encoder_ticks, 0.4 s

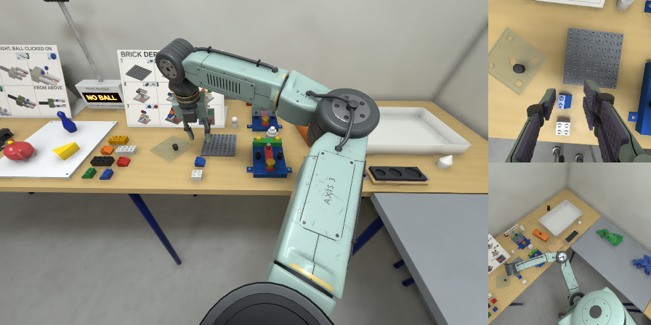R joints 16 109 -81 96 98 -92 -118, 694 302 106, 22 6 -97, 34 -94 2, 41. Torso joints 552. Base. Camera 235 22 485, 69 19 -70, 27 -96 0
2233,3285,1129,3141,3161,1006,704,41,552,0,0,2048

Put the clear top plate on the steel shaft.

2014,3267,1076,2862,3206,937,620,41,551,0,0,2048
